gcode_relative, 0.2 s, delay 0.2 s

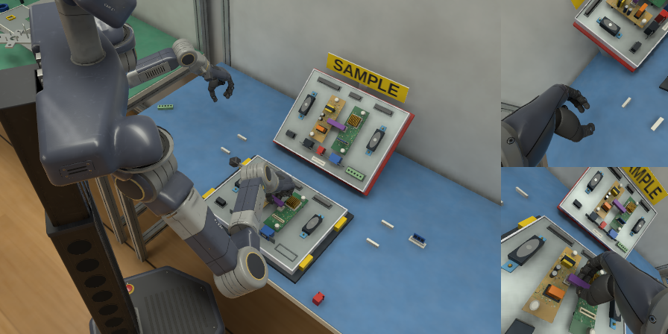R 451 -34 871, 0 0 -100, 87 49 0, 12, tips 15 33 124, 24 60 125, 7 59 125, -10 42 56, -22 42 51. L 417 398 953, 0 0 -100, -98 -21 0, 30, tips 15 -25 125, 23 -69 125, 7 -69 126, -10 -40 66, -21 -39 59. Base. Camera 61 -861 1978, 24 64 -73, 94 -34 1

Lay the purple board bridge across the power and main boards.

T1 G91 G1 X-0.4 Y0.0 Z-0.6 A0.0 B0.0 C0.0 S0.0
T1 M100 (index) -0.4 -1.0 -0.2
T1 M100 (ring) 0.3 1.1 -1.0
T2 G91 G1 X0.0 Y0.0 Z0.0 A0.0 B0.0 C0.0 S29.9
